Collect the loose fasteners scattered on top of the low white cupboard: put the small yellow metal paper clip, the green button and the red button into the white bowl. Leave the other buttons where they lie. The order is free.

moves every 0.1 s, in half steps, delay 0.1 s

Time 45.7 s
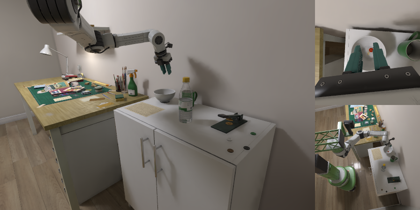C520 R515545526525588539584500446027e419495482

hold
hold
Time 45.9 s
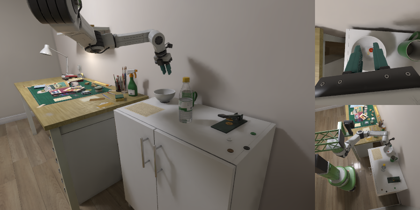C520 R515546526525588539584500446027e419495482

R512498487502500499513
R526498471504500499500
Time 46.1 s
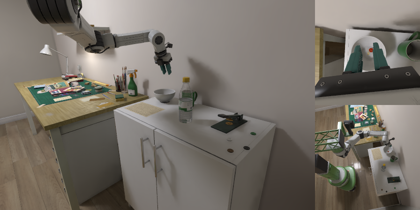C520 R515546526525588539584500446027e419495482

R543500454505500496500
R553500442509498495500
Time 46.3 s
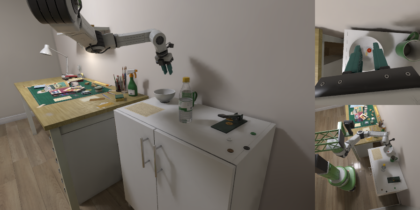C520 R517546523526588541584500446027e421495482

R566500429512498491500
R572500423514500491500
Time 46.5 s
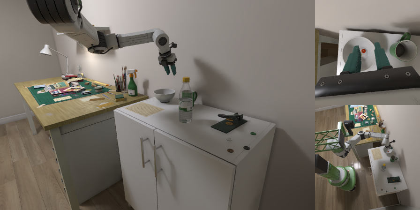C520 R523546517527586543584500446038e424496482

R573500420514500491500
R575500419514500491500
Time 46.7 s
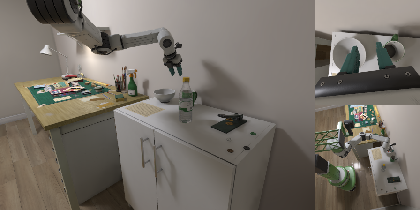C520 R529546511530584546584500446040e430498481

R575500419512500493500
R572502418512500493500
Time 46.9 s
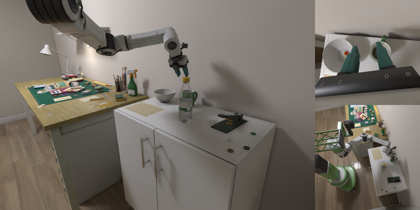C520 R538546501533579552584500446040e436499480

R572502418512500491500
R572504416510500492500
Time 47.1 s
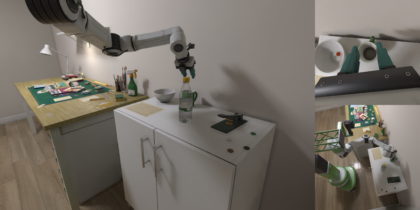C520 R546546492535576555584500446040e445500479

R569506415509502495500
R567510414508502497500
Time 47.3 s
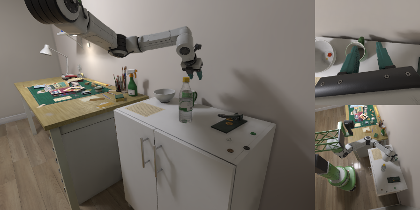C520 R554547483537573558584500446040e453501476

R564516413505502496500
R561520412503504497500
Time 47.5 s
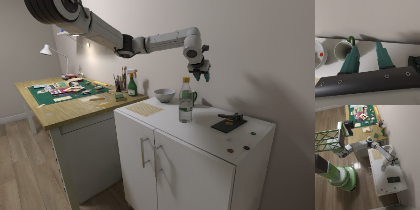C520 R561548474538571560584500446040e462502472

R557526411504504499500
R554528408504504499500
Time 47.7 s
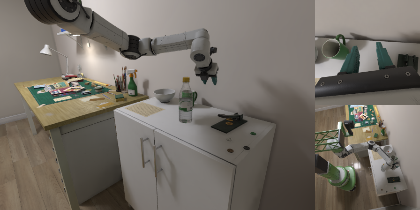C520 R568550465540570560583500445040e470503467

R549534406501504497500
R547534408501504497500
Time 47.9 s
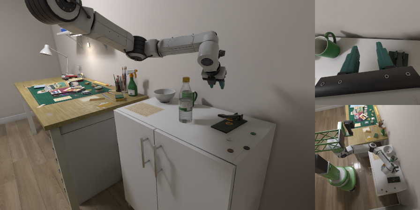C520 R573553458540569560583501444040e478505461

R547536408502506499500
R549538407500506500500
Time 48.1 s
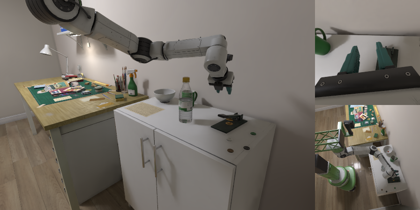C520 R579557445542568560582500443040e484507455

R547540408500506500500
R545542409500506500500
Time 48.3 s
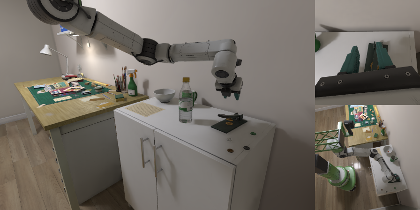C520 R584561435543568559581500441040e490508447

R542550412498508501500
R540558417498508501500
